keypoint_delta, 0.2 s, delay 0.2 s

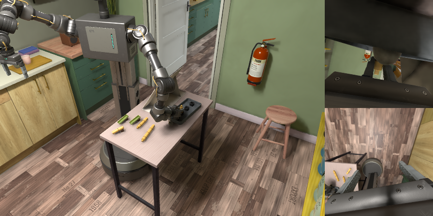R -825 619 1159, 0 100 0, -96 0 28, 110. L 129 1073 1420, 59 36 73, -78 0 63, 23. Base. Camera 1134, -1 60 80, 100 1 0

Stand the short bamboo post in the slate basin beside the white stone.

R503499499499500501499499501 L501498502487506507510506489 B500500500
